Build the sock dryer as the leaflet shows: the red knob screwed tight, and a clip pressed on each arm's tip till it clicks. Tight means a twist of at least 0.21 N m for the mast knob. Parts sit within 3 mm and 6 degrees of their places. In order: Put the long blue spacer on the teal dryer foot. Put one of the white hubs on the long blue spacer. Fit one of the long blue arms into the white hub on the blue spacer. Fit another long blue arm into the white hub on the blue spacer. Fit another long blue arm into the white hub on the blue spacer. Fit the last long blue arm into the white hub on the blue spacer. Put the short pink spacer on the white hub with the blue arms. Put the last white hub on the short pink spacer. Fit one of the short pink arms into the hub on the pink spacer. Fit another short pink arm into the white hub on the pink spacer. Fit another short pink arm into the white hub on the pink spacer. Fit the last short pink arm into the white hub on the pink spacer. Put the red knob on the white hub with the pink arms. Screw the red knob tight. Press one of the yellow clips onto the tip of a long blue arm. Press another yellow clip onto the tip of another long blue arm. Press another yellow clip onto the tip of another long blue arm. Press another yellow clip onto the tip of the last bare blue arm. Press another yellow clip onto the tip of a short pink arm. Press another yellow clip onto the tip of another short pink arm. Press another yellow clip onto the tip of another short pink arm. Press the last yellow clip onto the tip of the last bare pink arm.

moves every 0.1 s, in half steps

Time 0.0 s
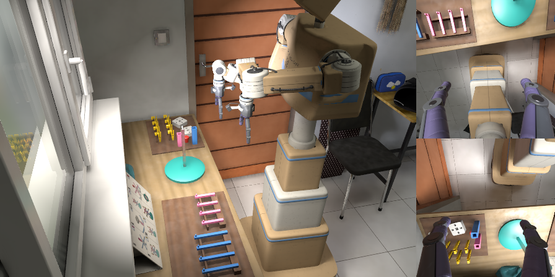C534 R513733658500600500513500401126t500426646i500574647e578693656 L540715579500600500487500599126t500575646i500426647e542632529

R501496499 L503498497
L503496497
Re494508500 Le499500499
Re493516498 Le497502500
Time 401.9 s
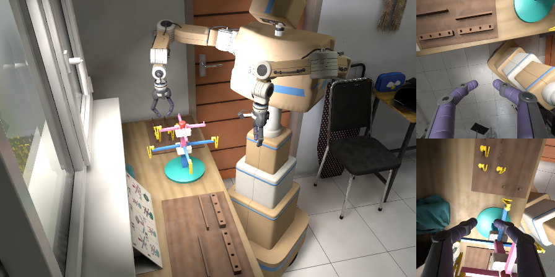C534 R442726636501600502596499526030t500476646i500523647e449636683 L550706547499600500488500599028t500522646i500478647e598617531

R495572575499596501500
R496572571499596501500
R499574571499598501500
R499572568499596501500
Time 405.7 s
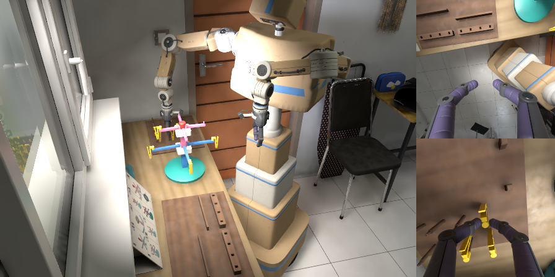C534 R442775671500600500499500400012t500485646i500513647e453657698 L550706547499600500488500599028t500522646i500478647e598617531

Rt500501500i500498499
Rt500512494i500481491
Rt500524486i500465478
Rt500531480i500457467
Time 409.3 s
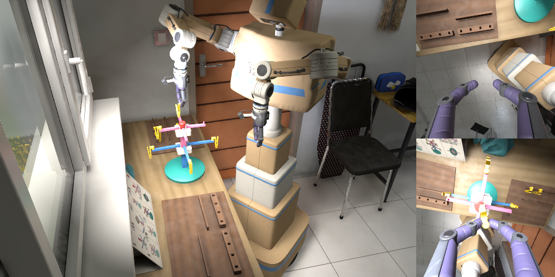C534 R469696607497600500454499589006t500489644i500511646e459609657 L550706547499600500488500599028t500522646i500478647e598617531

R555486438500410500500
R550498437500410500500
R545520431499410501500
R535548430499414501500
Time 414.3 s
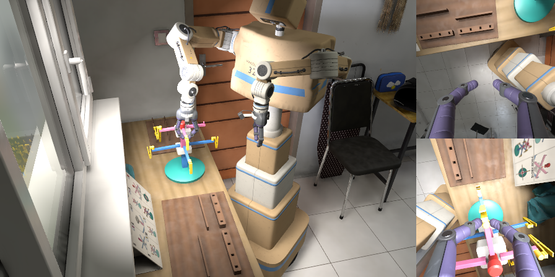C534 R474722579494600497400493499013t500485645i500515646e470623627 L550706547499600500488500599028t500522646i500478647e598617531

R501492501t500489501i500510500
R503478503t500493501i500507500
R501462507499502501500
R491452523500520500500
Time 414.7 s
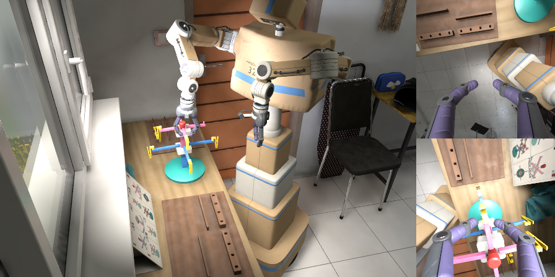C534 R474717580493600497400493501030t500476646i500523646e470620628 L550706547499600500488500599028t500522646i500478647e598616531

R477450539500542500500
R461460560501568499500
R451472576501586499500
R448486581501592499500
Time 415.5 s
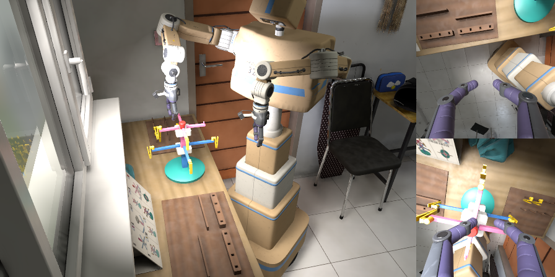C534 R455712610496600504466495594030t500476646i500523646e455620655 L550706547499600500488500599028t500522646i500478647e598617531

R459522576499594499500e477524565
R461528574500596500500
R462532576500598500500
R465538573499598501500
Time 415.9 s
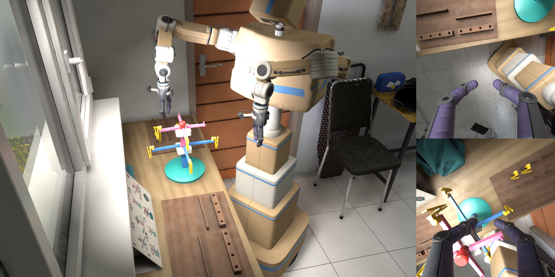C534 R447719626500600504535496594030t500476646i500523646e450626670 L550706547499600500488500599028t500522646i500478647e598617531

R468544573499596501500
R469548569499594501500
R469552572499596501500
R471554568499594501500e502532551
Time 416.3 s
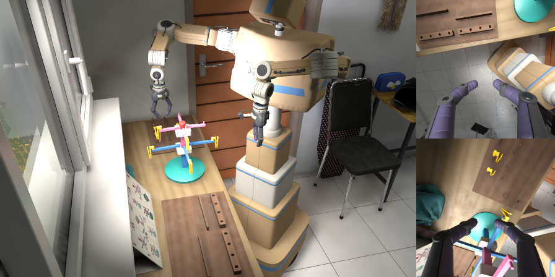C534 R440730640502600502586497550030t500477646i500523646e449635684 L550706547499600500488500599028t500522646i500478647e598617531

R472556569499596501500e505536551
R472558566500596503500e505542545
R472558566500596503500e509536538
R474560568500598503500
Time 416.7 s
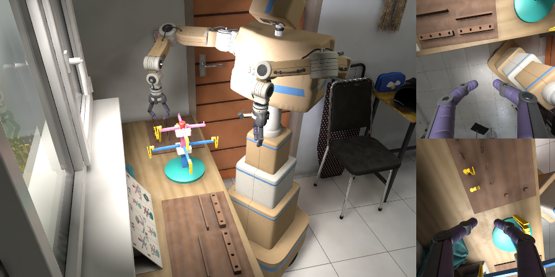C534 R433743654502600501598498482030t500477646i500523646e451643694 L550706547499600500488500599028t500522646i500478647e598617531

R474558565500594503500
R472558563500594503500
R472556563500594503500
R469554563500594503500
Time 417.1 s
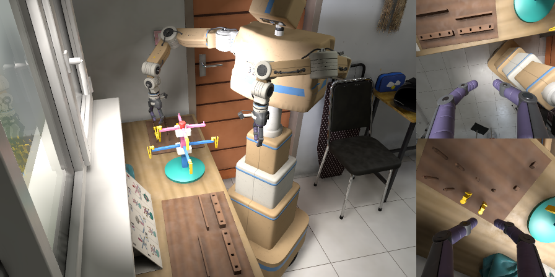C534 R427756668502600500565499424030t500477646i500523646e452648699 L550706547499600500488500599028t500522646i500478647e598617531

R469550563500594503500
R470542558500586503500
R475534549500574503500
R481524535500556503500
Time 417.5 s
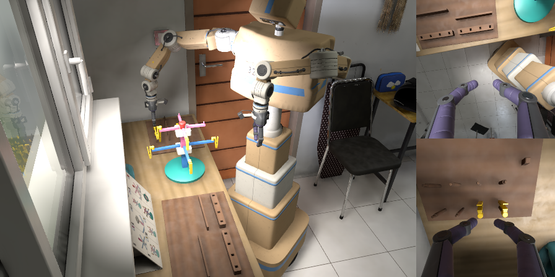C534 R421765679501600500511500401030t500477646i500523646e453653699 L550706547499600500488500599028t500522646i500478647e598617531

R488514522500536503500
R496506513500518503500
hold
hold
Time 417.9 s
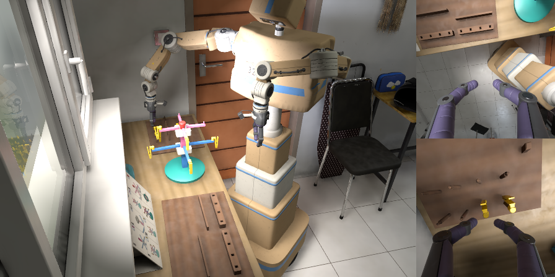C534 R419767681500600500499500400030t500477646i500523646e453655699 L550706547499600500488500599028t500522646i500478647e598617531

R503494500500500500500
hold
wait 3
R504496499
R506496497
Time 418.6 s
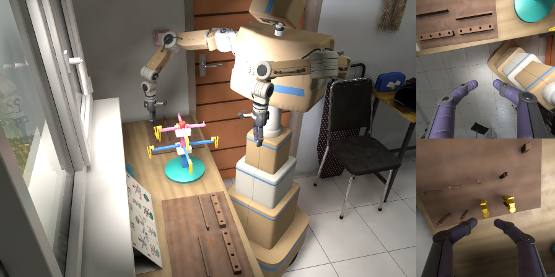C534 R419767681500600500499500400030t500477646i500523646e453655699 L550706547499600500488500599028t500522646i500478647e598617531

hold
R503496500
hold
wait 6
R504506501
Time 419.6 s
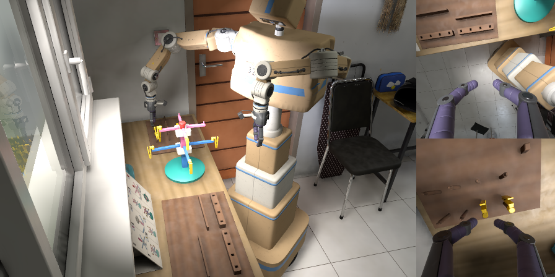C534 R420767681500600500499500400030t500477646i500523646e453655699 L550706547499600500488500599028t500522646i500478647e598617531

R507516502
R507526502
R506530503
R504526501
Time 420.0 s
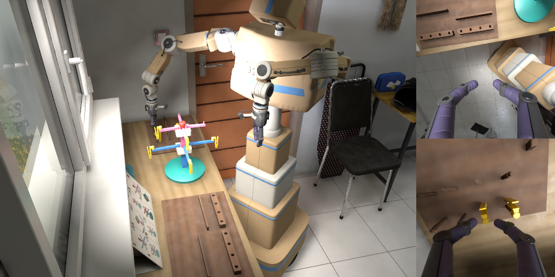C534 R420773681500600500499500400030t500477646i500523646e453658696 L550706547499600500488500599028t500522646i500478647e598617531

R504518501
R503508500
hold
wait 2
Rt500505500i500496500
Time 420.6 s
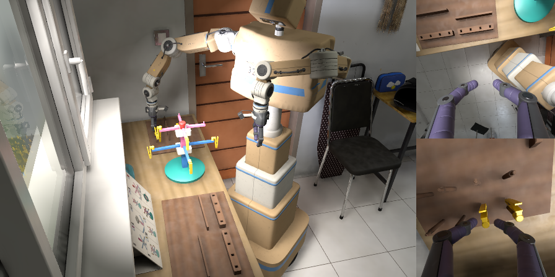C534 R420775681500600500499500400030t500477646i500523646e453660695 L550706547499600500488500599028t500522646i500478647e598617531

hold
Rt500505500i500496500
Rt500505500i500496500
Rt500504500i500496500
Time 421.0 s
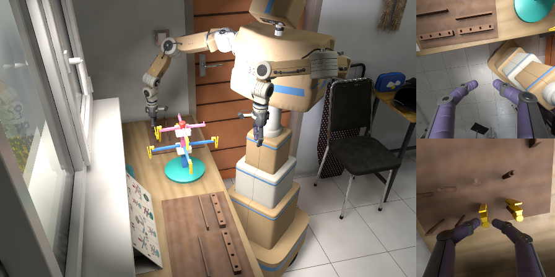C534 R420775681500600500499500400020t500483646i500519646e453660695 L550706547499600500488500599028t500522646i500478647e598617531

Rt500504500i500496500
Rt500504500i500496500
Rt500504500i500496500
Rt500499500i500495500
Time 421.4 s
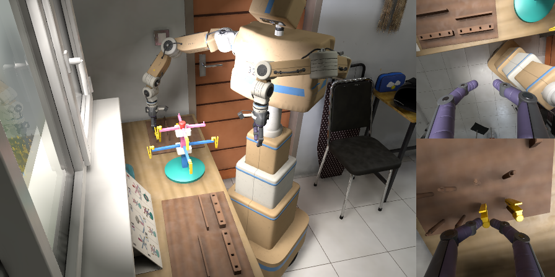C534 R420775681500600500499500400012t500487646i500515647e453660695 L550706547499600500488500599028t500522646i500478647e598617531

Rt500506498i500491497
Rt500518491i500474487
Rt500530482i500462474
Rt500531480i500458469
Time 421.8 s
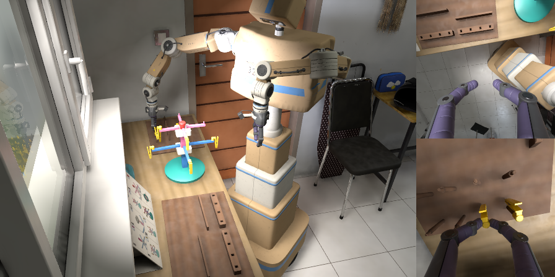C534 R420775681500600500499500400007t500489645i500512646e453660695 L550706547499600500488500599028t500522646i500478647e598617531

Rt500531480i500458469
R503486500t500530481
R503472500
R503460500t500530482
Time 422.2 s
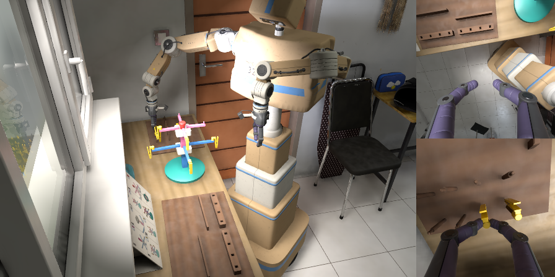C534 R420773681500600500499500400007t500490645i500512646e453659696 L550706547499600500488500599028t500522646i500478647e598617531

R503452500
R504448501
R507446499
R521442496
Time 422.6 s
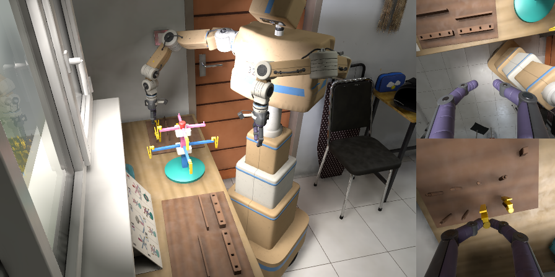C534 R421763681499600500499500400006t500490645i500513646e454653702 L550706547499600500488500599028t500522646i500478647e598617531

R543438492
R565430481500500497500
R581430471
R590430460
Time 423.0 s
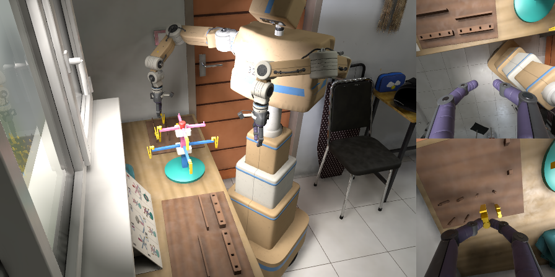C534 R432750677500600500499500400006t500490645i500513646e459647712 L550706547499600500488500599028t500522646i500478647e598617531

R590432449499500496500
R587436440
R587440432
R583444425
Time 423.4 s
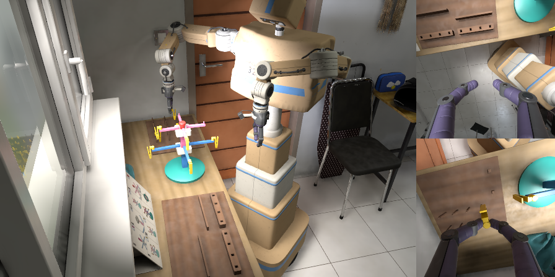C534 R450737665500600499500499400006t500490645i500513646e459645713 L550706547499600500488500599028t500522646i500478647e598617531

R580446419500498497500
R576450415e462486415 Le499498501
R575454410499500496500e460470393 Le496498504
R572458408e469454379
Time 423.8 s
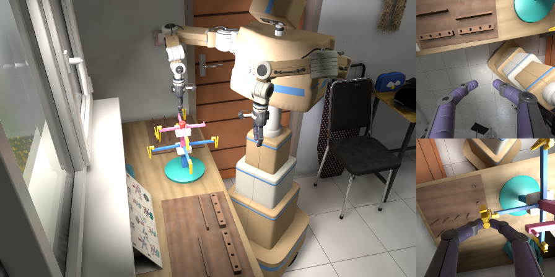C534 R465727647501600498500498400006t500490645i500513646e452642697 L550706547499600500488500599028t500522646i500478647e598616531

R573460406e481436365
R573460406e495428363
R573462409e509440371
R573468418
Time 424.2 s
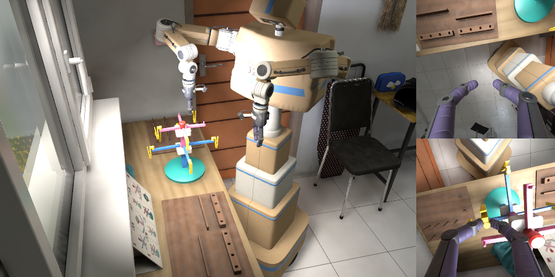C534 R479719628502600498500498400006t500490645i500513646e450629669 L550706547499600500488500599028t500522646i500478647e598616531

R569474433
R560478450
R549484467t500529482i500457468
R530490482
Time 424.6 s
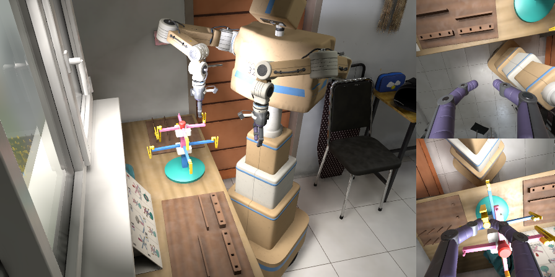C534 R490715616502600498500498400006t500490645i500512646e454625652 L550706547499600500488500599028t500522646i500478647e598616531

R514494495
hold
hold
hold
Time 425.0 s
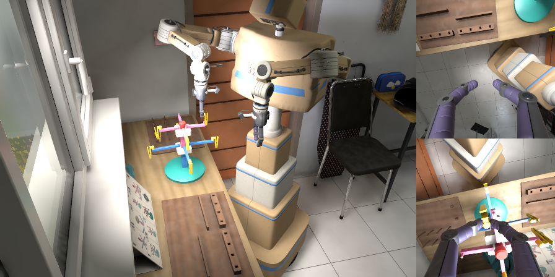C534 R492715616502600498500498400006t500490645i500512646e455624650 L550706547499600500488500599028t500522646i500478647e598616531

hold
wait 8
R503500500
R504502496
R507502493497498500500
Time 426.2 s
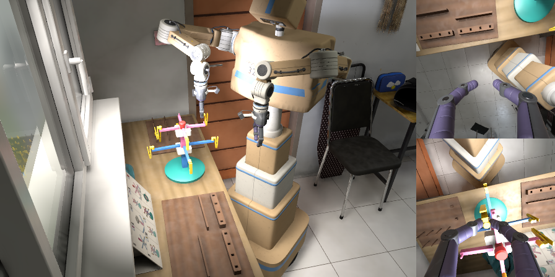C534 R492715615503600498500498400006t500490645i500512646e455625650 L550706547499600500488500599028t500522646i500478647e598616531

R509502492
R509502492
R507502490497500500500
R507500490
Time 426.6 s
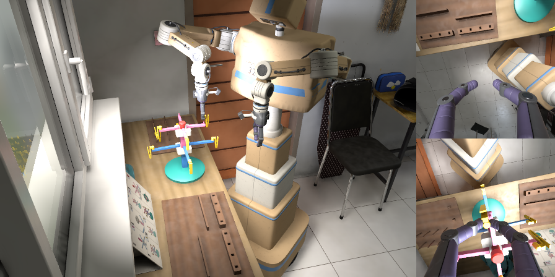C534 R493716613503600496501496400006t500490645i500512646e455626648 L550706547499600500488500599028t500522646i500478647e598616531

R507502493497500500500
R507504493
R506506494497498500500
R506506497
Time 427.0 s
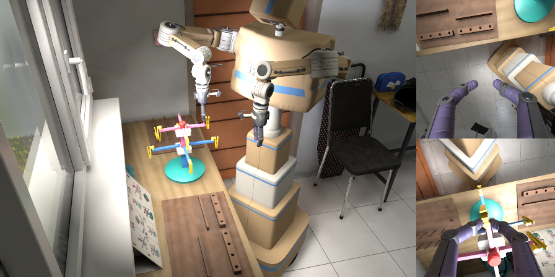C534 R494717611503600495501495400006t500490645i500512646e456627647 L550706547499600500488500599028t500522646i500478647e598616531

R503508500
R503508500
R503508500
R504510501
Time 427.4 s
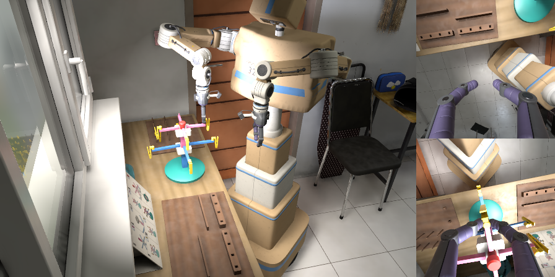C534 R494720611503600494502494400006t500490645i500512646e455629646 L550706547499600500488500599028t500522646i500478647e598616531

R503510503
R501508501
R501508501
R504506501
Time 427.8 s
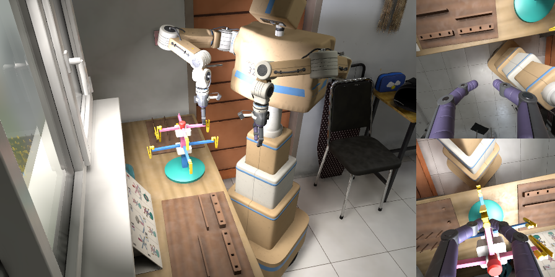C534 R494722611503600494502494400006t500490645i500512646e455630646 L550706547499600500488500599028t500522646i500478647e598616531

hold
R501500501
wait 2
Rt500517492i500473485
R501496501t500502499i500497499
